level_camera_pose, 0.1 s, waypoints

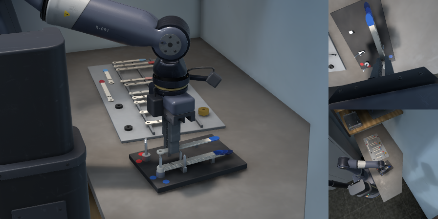R 8 539 958, 0 100 0, 43 0 -90, 11. Base. Camera 1402, 0 43 90, 100 1 0
R502635489500600500543500410011 B500500500

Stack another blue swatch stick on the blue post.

R502635490500600500543500410000
